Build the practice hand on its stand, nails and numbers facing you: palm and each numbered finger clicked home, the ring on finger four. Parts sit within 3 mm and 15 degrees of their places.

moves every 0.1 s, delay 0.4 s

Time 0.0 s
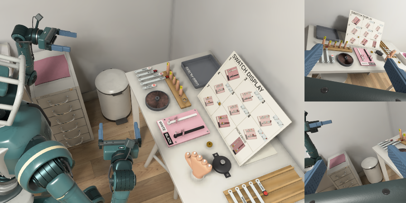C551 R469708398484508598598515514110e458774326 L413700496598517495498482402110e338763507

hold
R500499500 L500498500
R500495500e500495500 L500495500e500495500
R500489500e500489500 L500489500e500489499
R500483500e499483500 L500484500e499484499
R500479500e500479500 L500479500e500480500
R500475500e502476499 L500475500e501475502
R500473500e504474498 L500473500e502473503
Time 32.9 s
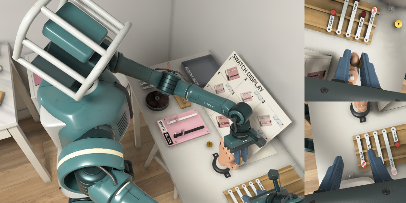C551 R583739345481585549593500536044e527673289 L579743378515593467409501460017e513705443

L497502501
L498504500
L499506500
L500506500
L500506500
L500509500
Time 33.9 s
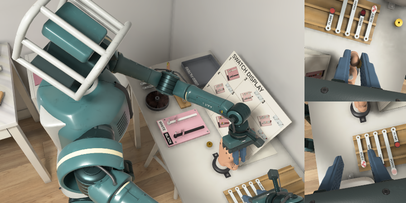C551 R583739345481585549593500536044e527673289 L578744378515593467409501460017e513706444

L501512501
L501514501
L501501500
hold
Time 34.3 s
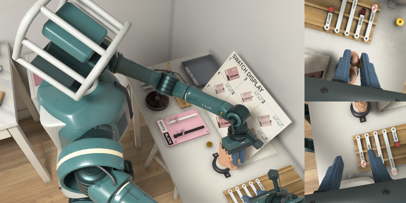C551 R582739345481585549593500536044e527673289 L578746378515593467409501460017e512707443

hold
hold
hold
hold
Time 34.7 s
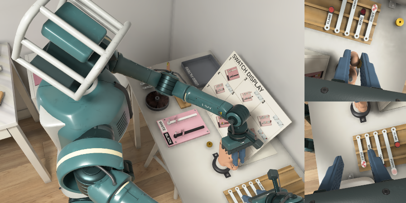C551 R583739345481585549593500536044e527673289 L578746378515593467409500460017e512707444

L501499501
L501497501
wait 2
L500500500
hold
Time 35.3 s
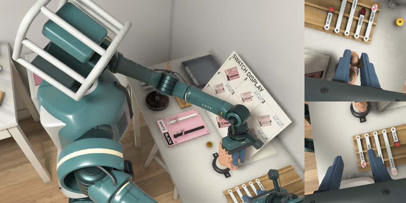C551 R583739345481585549593500536044e527673289 L578746378515593467409500460017e512707444

hold
hold
L500500500500500500513
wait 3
L500499501
L498490505
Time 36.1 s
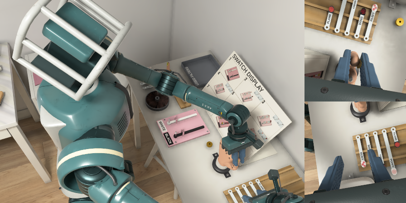C551 R583739345481585549593500536044e527673289 L578746378515593467409500459021e512706444

L496479511500500500503
L492476522500501500500
L487480533499503500500
L482492543498505500500
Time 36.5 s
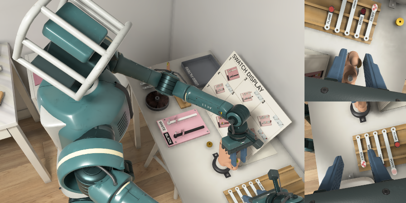C551 R583739345481585549593500536044e527673289 L578745379515593467409500460030e512706445

L480503549497506501500e480517543
L479508552497507501500
L479510552498507500500
L479510552498507500500
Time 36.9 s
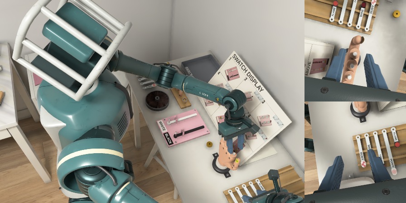C551 R583739345481585549593500536044e527673289 L573737392515593465407501463033e510708458

L479509552497507500500
L479509552497507500500e469505536
L479509552497507500500e468503533
L479509552497507500500e469500532
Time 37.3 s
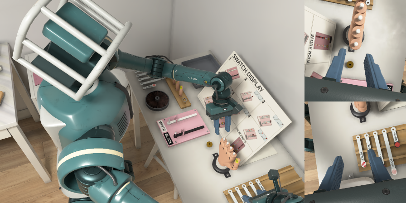C551 R583739345481585549593500536044e527673289 L565740411512591461404500471033e502713472

L479509552498507500500e469496530
L479509552498507500500e470494527
L479508552497506500500
L479509552497506500500
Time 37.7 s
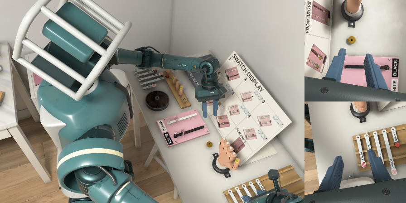C551 R583739345481585549593500536044e527673289 L555744436508589455402499482033e485715492

L480508552498507500500
L479509552498507500500
L479509552498507500500
L479509552498507500500
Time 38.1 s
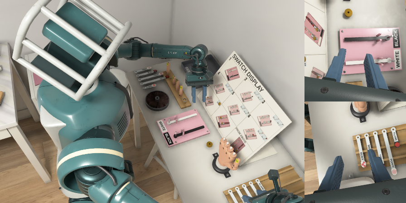C551 R583739345481585549593500536044e527673289 L546748458504587451400499492033e472711503

L480508552498506500500
L480511547498506500500
L483515541498506500500
L487522528499504500500
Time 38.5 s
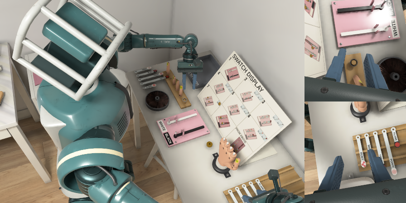C551 R583739345481585549593500536044e527673289 L538751478499585448400500501033e465708508

L492528516500502500500
L496528506500501500500
L499524501e503512492
L500515499
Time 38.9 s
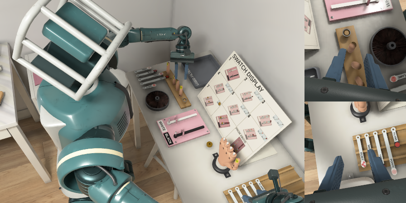C551 R583739345481585549593500536044e527673289 L530758498495583445400500510033e460704512

hold
hold
hold
hold
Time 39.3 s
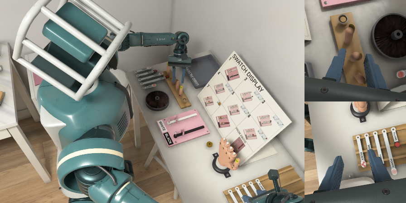C551 R583739345481585549593500536044e527673289 L529768499494583445401500511033e461708509

L500500500500500500492
hold
L500500499
hold
L500500500500500500475
hold
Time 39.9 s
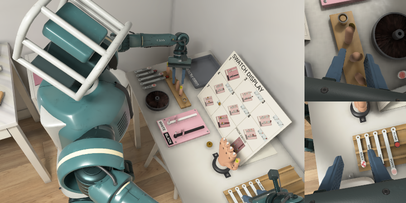C551 R583739345481585549593500536044e527673289 L529768499494583445401500511032e461708509

hold
hold
L500497500
L500489500
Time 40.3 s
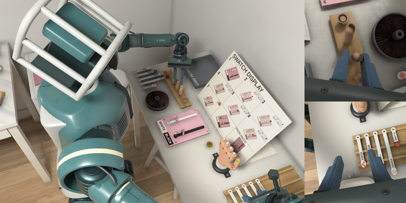C551 R583739345481585549593500536044e527673289 L529768499494583445401500511017e461708509

L501477499
L503463498
L507455496500499501500
L516453492499498500500
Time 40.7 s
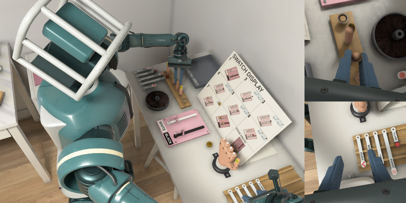C551 R583739345481585549593500536044e527673289 L529767499494583445401500511015e461707510

L525455488499497500500
L530456485499496500500
L530457484500496500500
L530458483500495500500e527486496
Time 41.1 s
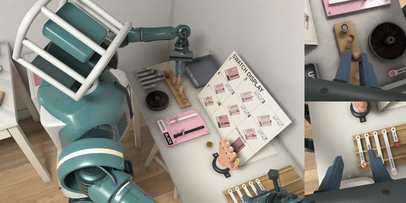C551 R583739345481585549593500536044e527673289 L530754498494584445400500510015e460703512

L529462482500495500500e526485495
L529465479499494500500e525483495
L528468475499494500500e524485494
L527471471500494499500
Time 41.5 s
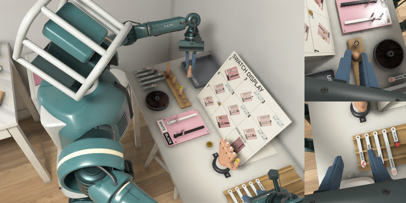C551 R583739345481585549593500536044e527673289 L544732491498584445400500504015e473698511

L526475467500493499500
L526478464499492500500
L525482461499492500500
L524486458500492500500
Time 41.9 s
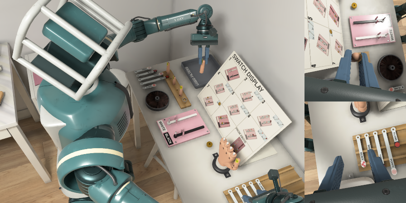C551 R583739345481585549593500536044e527673289 L554719483501583445400499497015e481693509

L522488455500491500500
L521491452500491499500
L521493450500491499500
L522493450500491500500
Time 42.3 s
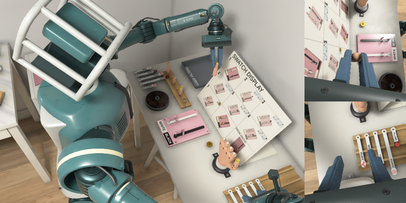C551 R583739345481585549593500536044e527673289 L565710468507583445401499486015e491691503

L520494450499491500500
L517496451499491499500
L513499451500491499500
L509502452500491500500e514505474
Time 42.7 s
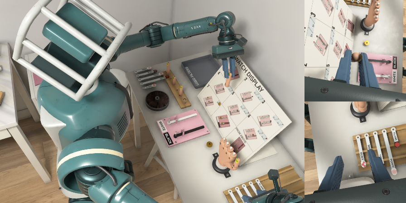C551 R583739345481585549593500536044e527673289 L576705446516584447404500471015e502690492

L505506452500492500500
L500511452500492500500
L495513453500493500500
L489517454499493500500
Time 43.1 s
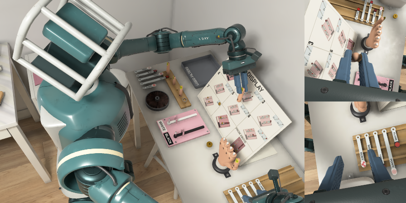C551 R583739345481585549593500536044e527673289 L582704424523583450409500459015e510690482

L487521456500494500500
L488523461500495499500
L491525467500496500500
L496528476
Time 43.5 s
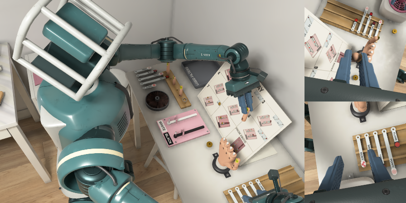C551 R583739345481585549593500536044e527673289 L582708407527584453414500450015e512692474

L500528484500499500500
L502523491
L502516496
L502507499
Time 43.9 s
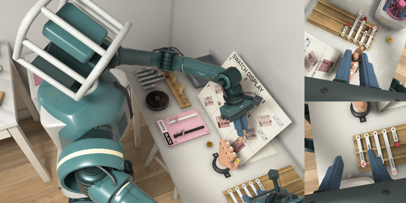C551 R583739345481585549593500536044e527673289 L577717390532583455418500443015e513698467

hold
hold
hold
hold
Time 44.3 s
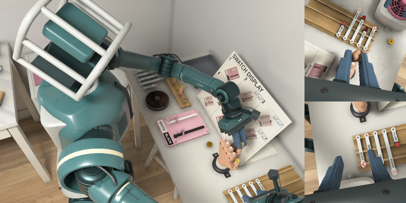C551 R583739345481585549593500536044e527673289 L578727385532583455419500442015e512702464

L499500501
L497500502
L495500503
L495500503
L495501503
L495501503
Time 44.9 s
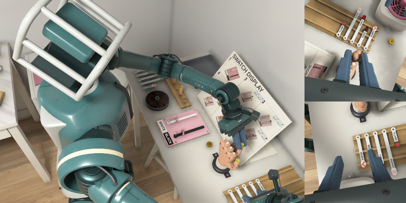C551 R583739345481585549593500536044e527673289 L577728385532583455418500442015e512703464

L496502502
L498504501
L500506500
L501506500
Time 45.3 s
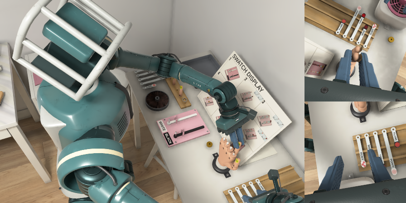C551 R583739345481585549593500536044e527673289 L575728386532583455419500442015e511703466

L500506500
L500506500
L500506500
L500506500e497506498
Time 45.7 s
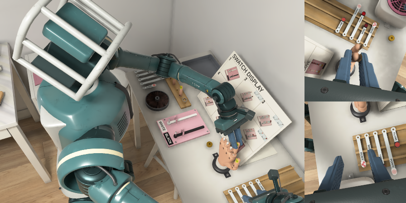C551 R583739345481585549593500536044e527673289 L575729387532583455419500442015e510704466

L500506500
L500508500
L500511500
L500513500
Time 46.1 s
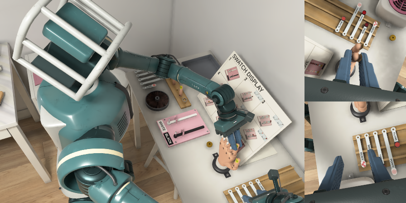C551 R583739345481585549593500536044e527673289 L575732387532583455419500442015e510705466

L500515501
L499517501
L501501500501500501500
L500501501
